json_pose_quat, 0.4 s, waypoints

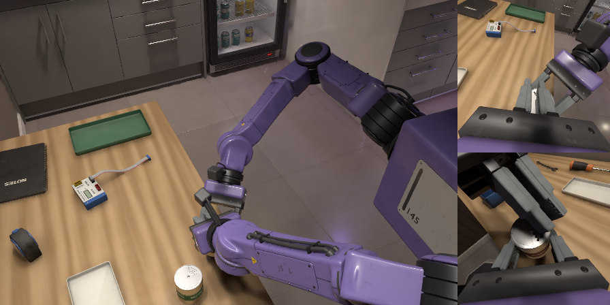R 477 -244 70, 48 68 -56, 82 -57 0, 58. L 501 -254 126, 9 -79 -60, -99 -12 1, 14. Camera 631 266 829, -25 -69 -68, -94 35 0
{"right": {"position": [0.477, -0.244, 0.070], "rotation": [0.217, -0.783, -0.407, -0.417], "gripper": 0.058}, "left": {"position": [0.501, -0.254, 0.126], "rotation": [0.299, 0.669, -0.594, 0.332], "gripper": 0.014}}

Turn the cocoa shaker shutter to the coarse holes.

{"right": {"position": [0.477, -0.243, 0.070], "rotation": [0.215, -0.785, -0.401, -0.420], "gripper": 0.048}, "left": {"position": [0.505, -0.249, 0.128], "rotation": [0.279, 0.701, -0.555, 0.349], "gripper": 0.013}}
